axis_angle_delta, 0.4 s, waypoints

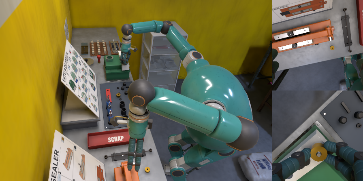R 518 -341 142, 0 -1 -100, 38 93 -1, 18, tips 0 -18 145, 12 18 146, -12 17 146. L 393 464 302, 0 0 -100, 0 -100 0, 126, tips 0 75 145, 12 -74 147, -12 -74 147. Base. Camera 397 858 862, 2 -78 -63, -99 -8 7

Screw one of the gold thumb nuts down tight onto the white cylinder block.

right position: 0.1 0.2 0.1; rotation: 0.00 -0.01 -1.00 54.8; gripper: 0.4; thumb: 0.0 1.2 -0.4; index: 0.0 -0.8 -0.3; middle: 0.0 -0.9 -0.3
left position: 0.0 0.0 0.0
